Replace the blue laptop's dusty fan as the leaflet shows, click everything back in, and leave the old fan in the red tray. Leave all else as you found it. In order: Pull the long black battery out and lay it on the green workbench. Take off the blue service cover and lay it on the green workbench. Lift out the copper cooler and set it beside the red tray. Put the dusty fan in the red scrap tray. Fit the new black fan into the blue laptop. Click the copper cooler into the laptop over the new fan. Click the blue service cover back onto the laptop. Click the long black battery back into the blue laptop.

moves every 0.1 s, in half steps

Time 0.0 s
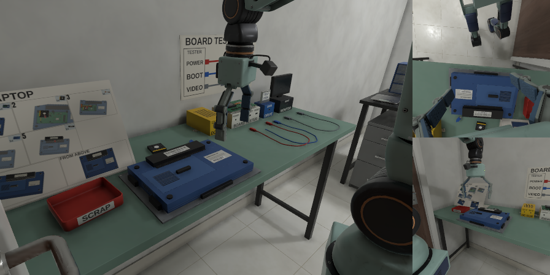C525 R521563400500600500452500413138e573470333

hold
B502497500
B506490500
B510483500
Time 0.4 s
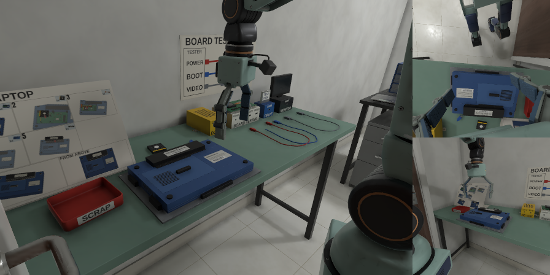C525 R521563403500600500452500413138e573470335

B512480500
B510484500
B505492500
hold
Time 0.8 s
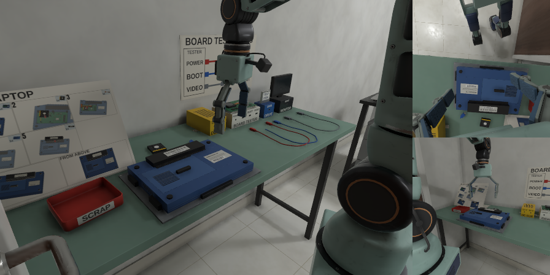C525 R521563410500600499452500413138e573471343

hold
hold
hold
R485504511500496500460
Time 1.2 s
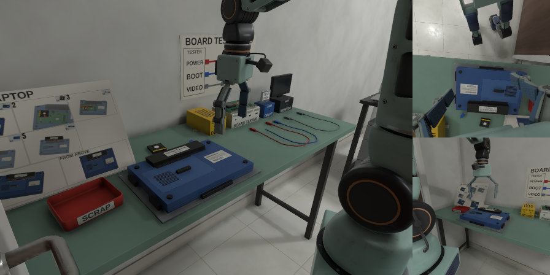C525 R521563410500600500452500412138e573471343

R468510521500490500460
R447516536500472500460
R432520547500450500460
R425524553500438500460
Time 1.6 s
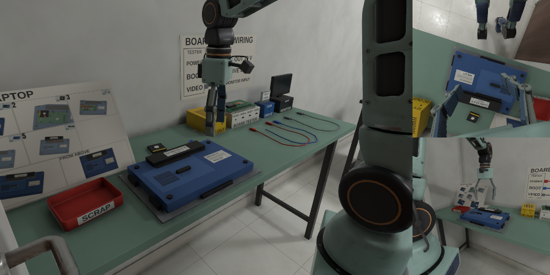C525 R508567419501600499478499402095e564473352

R420526554502432500468
R423528553501430502500
R420534554501428502500
R427542552502430500500
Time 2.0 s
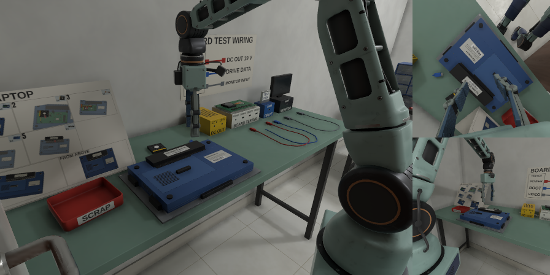C525 R491573430501600499531499405070e551480368

R430550548502432500500
R443560539501442502500
R460564529501458502500
R480552515501478502500
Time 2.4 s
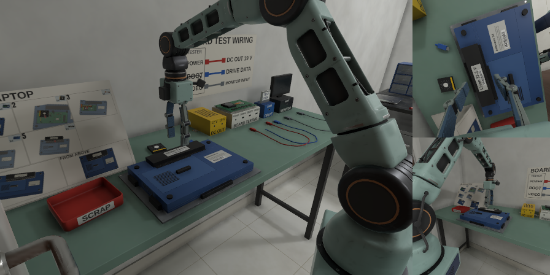C525 R480587438501600499564498423070e541490380

R492536506503492503500
R500516500
hold
R500500500500500500500
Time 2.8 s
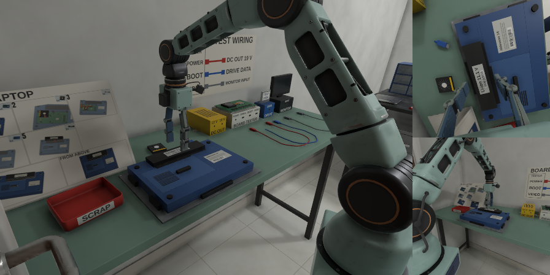C525 R480590438500600500566500425070e540491381

hold
hold
hold
R500516500
R500530500
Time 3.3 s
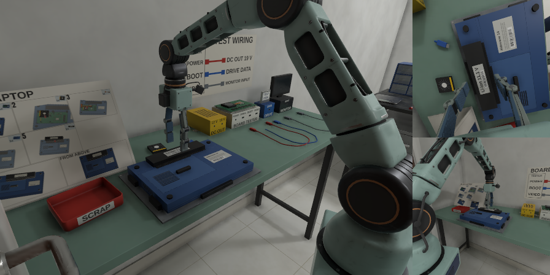C525 R480591438500600500566500425070e540492382

R500532500
R500522500
R500512500
hold
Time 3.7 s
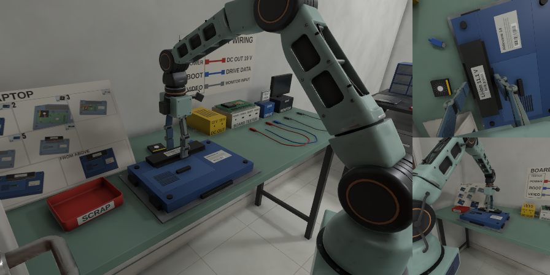C525 R480596438500600500566500425070e539493383

hold
R500498500500500500460
R500498500500500500460
R500500500500500500460
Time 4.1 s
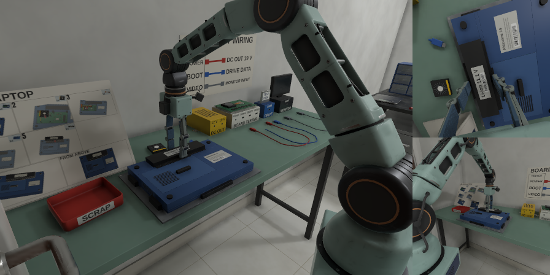C525 R480596438500600500566500425055e539493383

R500500500500500500460
R500500500500500500460
R500500500500500500490
R500498500500500500490
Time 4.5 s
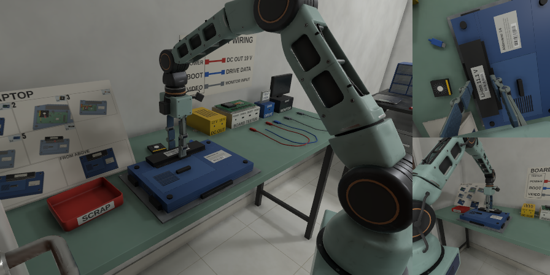C525 R480596438500600500566500425050e539493383

R500490500500500500490
R500478500
R500464500
R500458500
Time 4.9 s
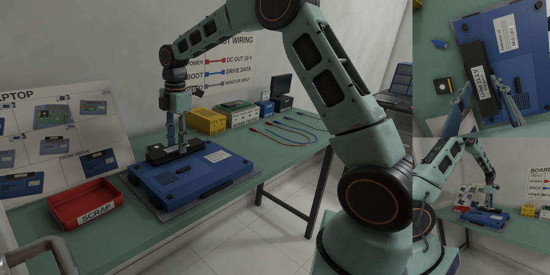C525 R480592438500600500566500425050e539492382

R500474500
R500492500
hold
hold
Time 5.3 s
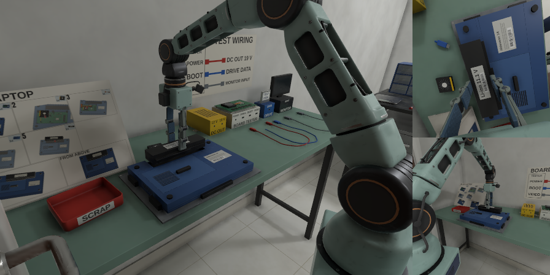C525 R480590438500600500566500425050e540491381

R512490509
R526480521
R548478539
R565486554
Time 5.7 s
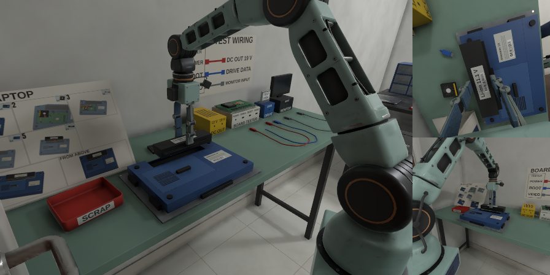C525 R487586444500600500566500425050e543491382

R576492565
R580496568
R582498568
R580498566
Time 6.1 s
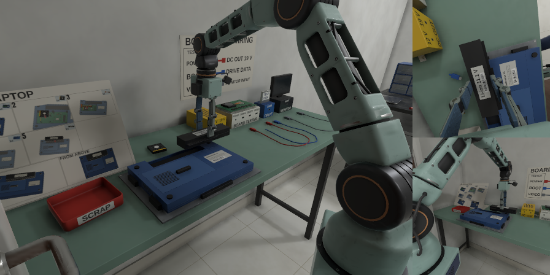C525 R505586459500600499566500425050e550491388

R580498566
R580498566
R580498568
R580500566
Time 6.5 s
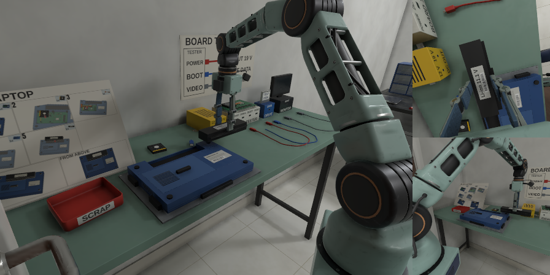C525 R523586474500600499566500425050e556495395

R578508565
R577516563
R563530553
R544544536
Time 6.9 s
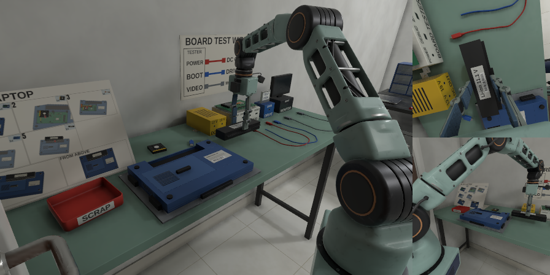C525 R538591487500600499566499425050e561502404

R520548518
R505546505
R500532500
R500518498
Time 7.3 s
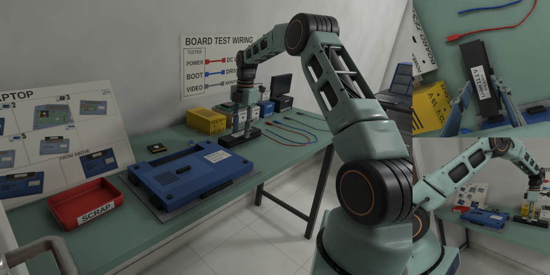C525 R539600488500600500566500425050e562506407

R500506500
hold
hold
hold
R498502500500500500520
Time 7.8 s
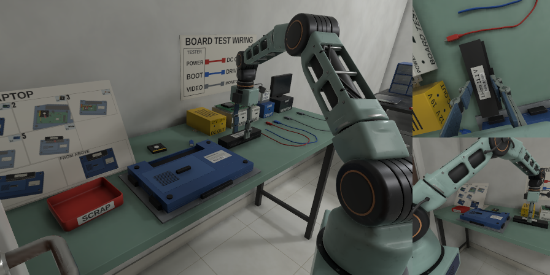C525 R539601488500600500566500425050e562506407

hold
R500500500
hold
R500496498
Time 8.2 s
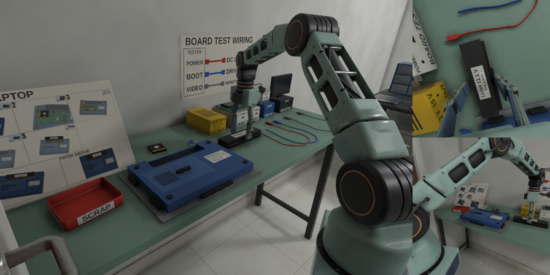C525 R539601488500600500566500425070e562506407

R499480498
R497460495
R483444477
R468438455500500500464
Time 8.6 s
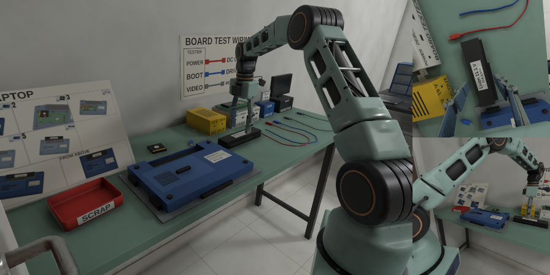C525 R537591484500600500566500425070e562502404

R453452432
R445472418
R440488412
R438496410
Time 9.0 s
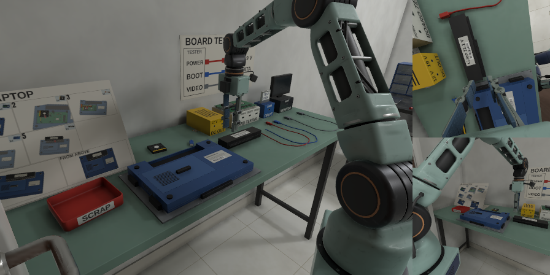C525 R524586466500600501566500425034e559491391

R438500410
R438500410
R438498410
R438498410
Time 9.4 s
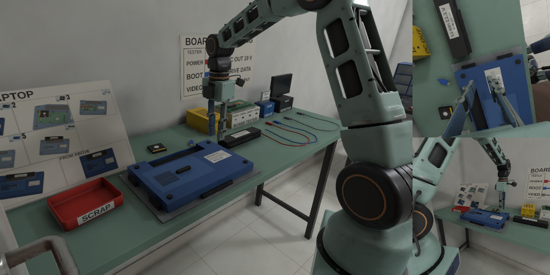C525 R511586446500600501566500425034e556484380

R438500410
R439500408
R440500411
R440502412
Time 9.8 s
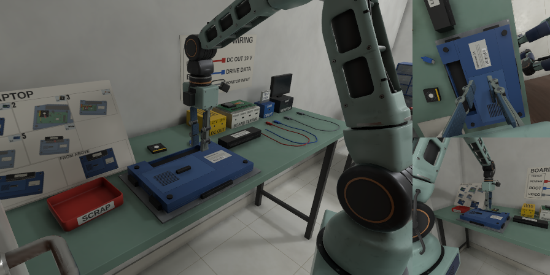C525 R497586426501600501566500425034e554480370

R443508417
R450514428
R469518453
R484520475
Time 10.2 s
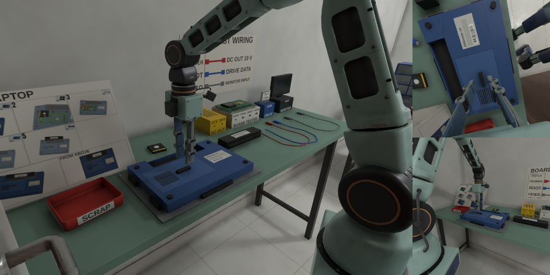C525 R488589413501600501566500425034e551479366

R492514490
hold
hold
hold
R502510500
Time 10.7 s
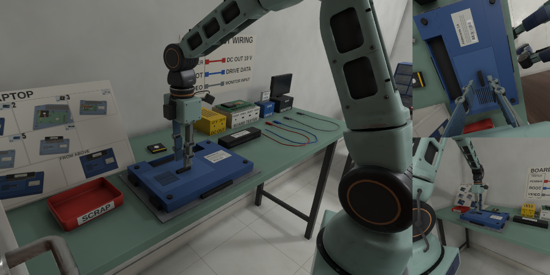C525 R488590412500600500566500425034e550480366

R502520500
R501524502
R500522500
R500518500
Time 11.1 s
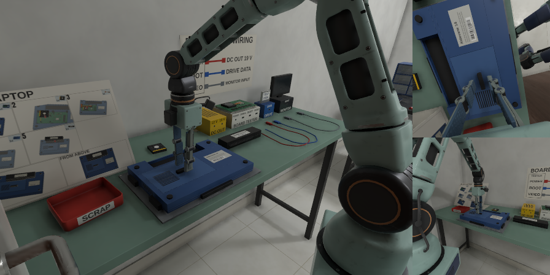C525 R488595412501600500566500425034e549481368

R500512500
R500506500
R500502500
hold
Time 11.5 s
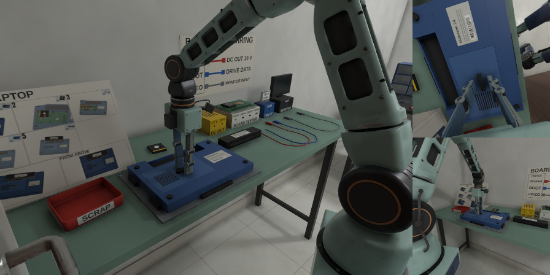C525 R488597412500600500566500425034e548481368

R500500500500500500466
hold
hold
hold
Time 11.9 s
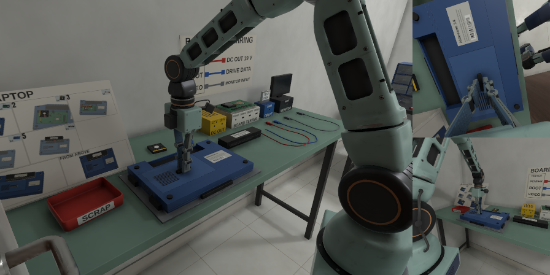C525 R488597412500600500566500425012e548481368

hold
hold
R500496500
R500488500
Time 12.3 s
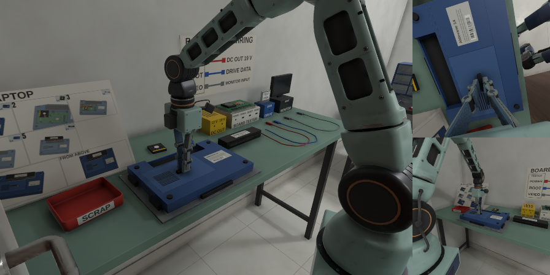C525 R488596412500600500566500425011e548481368

R500480500
R500480500
R500486500
hold
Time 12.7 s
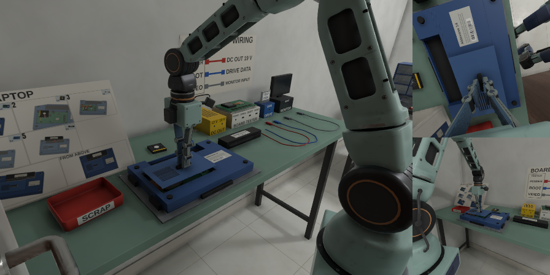C525 R488593412500600500566500425011e549480367

hold
hold
R510490509
R524482520
R546482537
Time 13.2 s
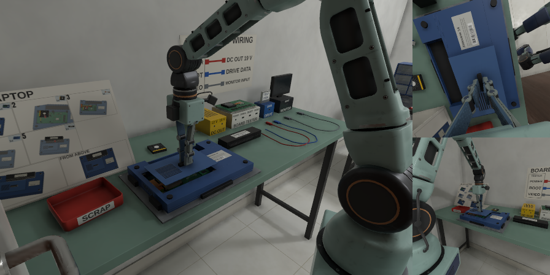C525 R490591414500600500566500425011e551479366

R566488550
R578492559
R581496562
R583500562
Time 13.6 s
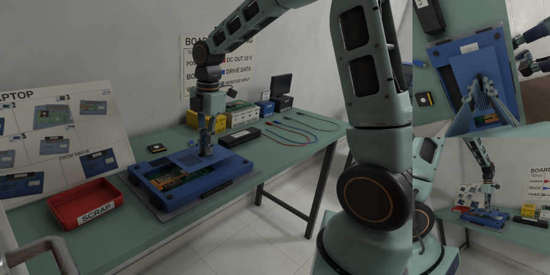C525 R506589427500600500566500425011e557478368

R581500562
R581500564
R581500562
R581500562
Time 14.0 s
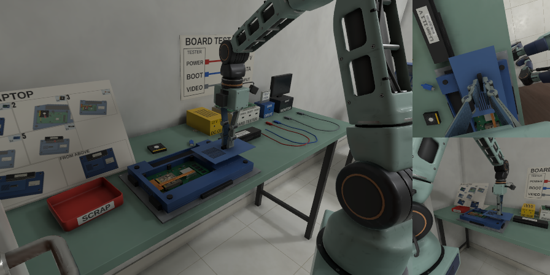C525 R524589440500600499566500425011e562479372

R581500562
R581500564
R583502562
R580508559
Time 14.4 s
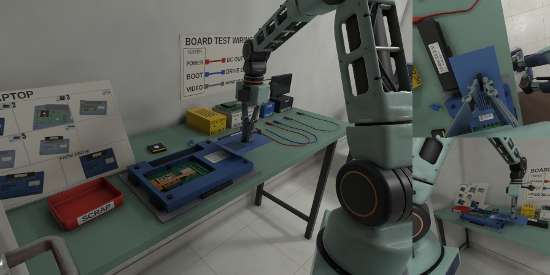C525 R542589454500600499566500425011e566481379

R578518559
R569538555
R555556543
R532558527
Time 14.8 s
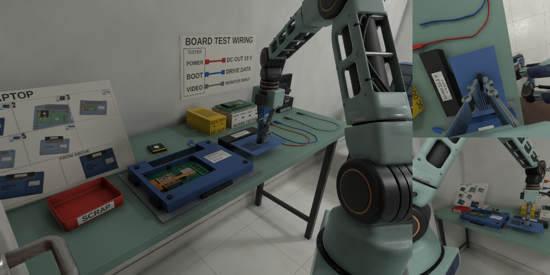C525 R558597466500600499566499425011e570487389

R514550512
R503536503
R500522498
R500508498
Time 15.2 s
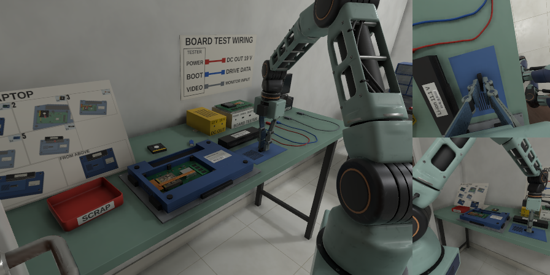C525 R559605467500600500566500425011e571490393

hold
R500504500
hold
hold
R500502500
R500500500500500500523
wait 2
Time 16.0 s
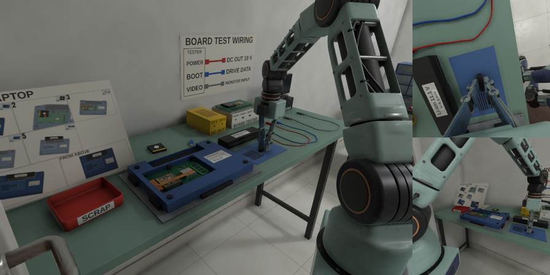C525 R560605467500600500566500425020e571490393

hold
hold
hold
R498498500
R498482500
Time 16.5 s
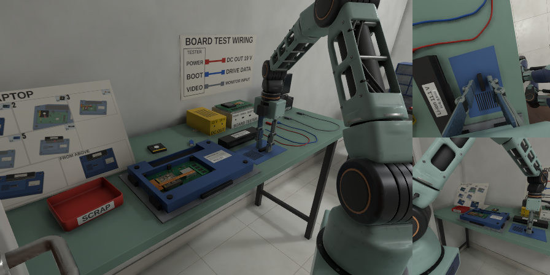C525 R559605467500600500566500425034e571490393

R497462497
R481444485
R462438472500500500520
R441450456
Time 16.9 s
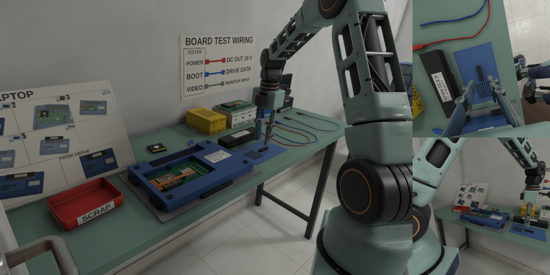C525 R555594464500600500566500425036e570485386

R427468444
R419484438
R417494436
R415500435
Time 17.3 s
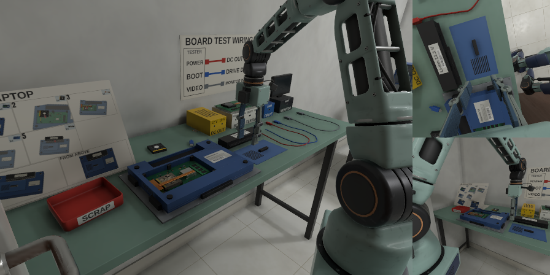C525 R538590451500600501566500425054e565481377

R415500435
R419500438
R419500438
R417500436
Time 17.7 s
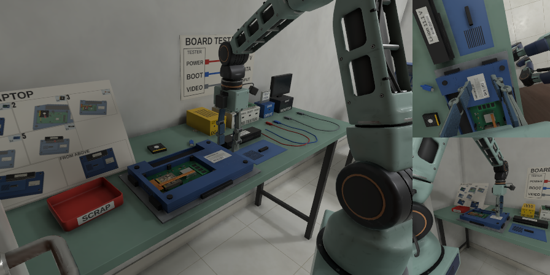C525 R520590437501600500566500425054e560479371

R415500437
R417502438
R417504436
R426508442
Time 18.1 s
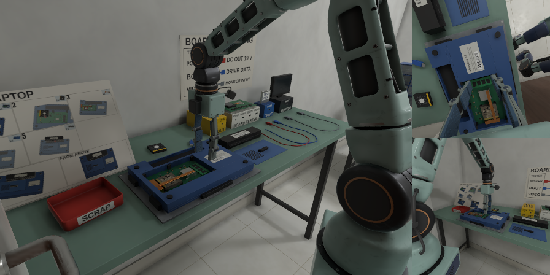C525 R501590423501600500566500425054e555479367

R434514450
R456518468
R479520484
R493512494
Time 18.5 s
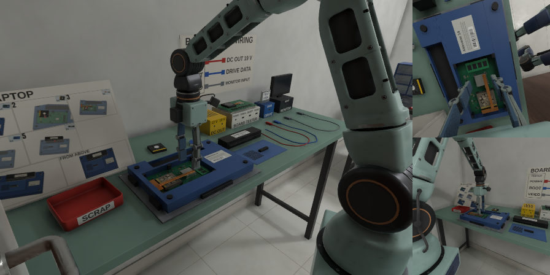C525 R491594415501600500566500425054e550480368

hold
hold
hold
R500512500
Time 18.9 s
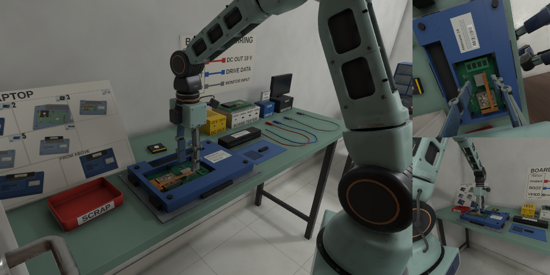C525 R491594415501600500566500425054e550480368

R498522500
R500524500
R500522500
R500518500
